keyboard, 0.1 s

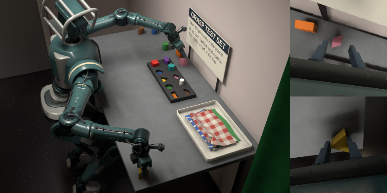R -13 1209 898, 0 100 0, 40 1 -92, 41. L 230 1150 1728, 42 89 18, 40 -1 -92, 54. Base. Camera 1247, 0 66 75, 100 0 0

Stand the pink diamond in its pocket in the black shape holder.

R> x10 L> d1 f3
